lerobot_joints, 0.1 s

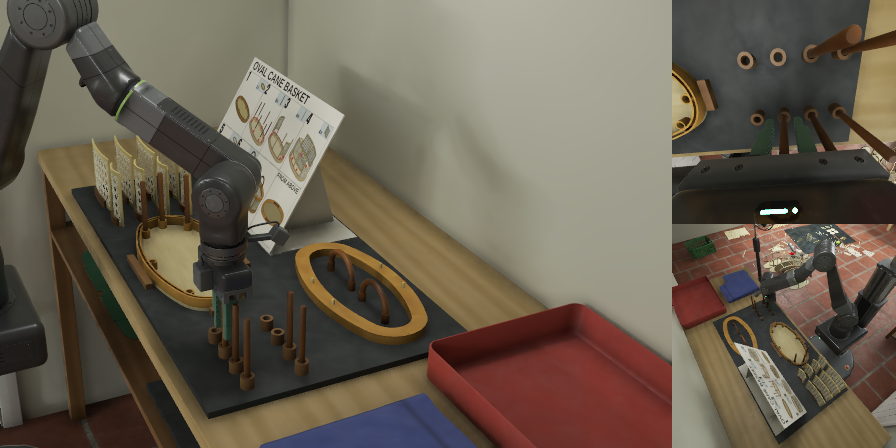R joints 44 39 81 0 60 -42, 390 -408 68, 0 0 -100, -3 -100 0, 28. Torso joints 372. Base. Camera -58 -1510 824, 45 78 -44, 87 -49 4
{"j1.pos": 43.8, "j2.pos": 39.3, "j3.pos": 81.0, "j4.pos": -0.1, "j5.pos": 59.7, "j6.pos": -42.1, "grip.pos": 25, "t1.pos": 371.7, "forward.pos": 0.0, "left.pos": 0.0, "turn_left.pos": 0.0}

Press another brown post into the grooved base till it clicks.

{"j1.pos": 43.8, "j2.pos": 39.8, "j3.pos": 81.4, "j4.pos": -0.1, "j5.pos": 58.7, "j6.pos": -42.0, "grip.pos": 25, "t1.pos": 371.8, "forward.pos": -0.1, "left.pos": 0.2, "turn_left.pos": 0.0}
